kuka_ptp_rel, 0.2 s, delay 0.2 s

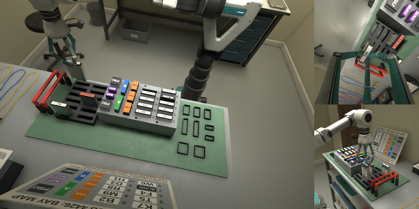R joints 116 96 -95 102 91 -107 8, 385 -654 1005, 0 0 -100, 100 -2 0, 7, tips 0 -15 198, 3 7 197, -4 7 197. Torso joints 311. Base. Camera 870 -250 1538, -56 -1 -83, -16 98 10

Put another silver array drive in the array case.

PTP_REL {A1 0.46, A2 -0.65, A3 1.41, A4 0.63, A5 0.96, A6 -1.76, A7 1.50}
GRIP(32.0)
